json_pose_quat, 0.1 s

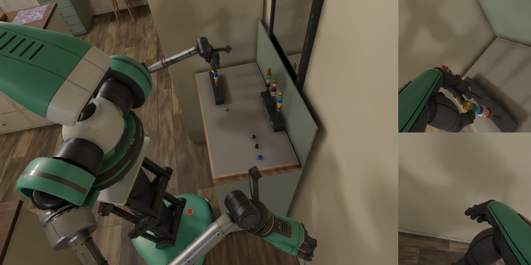R 578 -173 1158, 0 0 -100, 100 0 0, 96, tips 15 -12 123, 21 106 124, 4 106 125, -13 107 122, -28 104 102. L 232 634 1047, 0 0 -100, 4 -100 0, 18, tips 15 -31 124, 24 -63 125, 6 -63 126, -10 -41 66, -21 -39 60. Base. Camera 505 -377 1865, -25 57 -78, 96 22 -14
{"right": {"position": [0.578, -0.173, 1.158], "rotation": [0.000, -0.707, -0.707, 0.000], "gripper": 0.096, "thumb": [0.015, -0.012, 0.123], "index": [0.021, 0.106, 0.124], "middle": [0.004, 0.106, 0.125], "ring": [-0.013, 0.107, 0.122], "little": [-0.028, 0.104, 0.102]}, "left": {"position": [0.232, 0.634, 1.047], "rotation": [0.002, -1.000, -0.019, 0.000], "gripper": 0.018, "thumb": [0.015, -0.031, 0.124], "index": [0.024, -0.063, 0.125], "middle": [0.006, -0.063, 0.126], "ring": [-0.010, -0.041, 0.066], "little": [-0.021, -0.039, 0.060]}, "base": [0.000, 0.000, 0.000]}

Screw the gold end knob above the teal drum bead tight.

{"left": {"position": [0.232, 0.633, 1.046], "rotation": [0.002, -1.000, -0.011, 0.000], "gripper": 0.008, "thumb": [0.015, -0.035, 0.124], "index": [0.023, -0.058, 0.125], "middle": [0.006, -0.057, 0.126], "ring": [-0.010, -0.041, 0.065], "little": [-0.021, -0.039, 0.059]}}
